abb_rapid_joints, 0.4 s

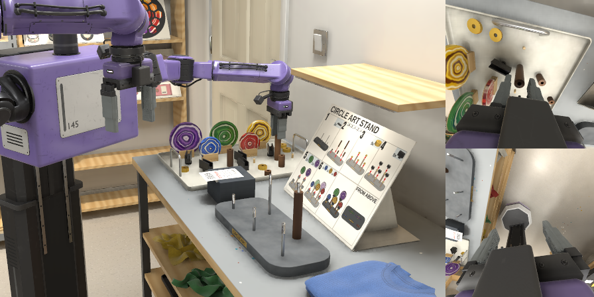R joints 146 39 62 111 98 106 -154, 404 -129 359, 0 0 -100, 0 -100 0, 94. L joints 108 116 72 79 -64 -105 57, 231 736 101, 0 0 -100, 86 -52 0, 36. Torso joints 745. Base. Camera 1250 -943 665, -57 76 -30, 80 60 0
T_ROB_R: MoveAbsJ [145.6,39.2,62.2,110.9,98.4,106.1,-153.5], vmax, fine, tool0;
T_ROB_R: g_MoveTo 94.0;
T_ROB_L: MoveAbsJ [108.2,116.3,72.1,79.4,-64.3,-105.3,56.8], vmax, fine, tool0;
T_ROB_L: g_MoveTo 36.0;
Set_torso [745.3];
Set_base [0.0,0.0,0.0];

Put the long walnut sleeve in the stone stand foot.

T_ROB_L: MoveAbsJ [108.6,116.1,69.4,78.8,-65.6,-101.8,55.0], vmax, fine, tool0;
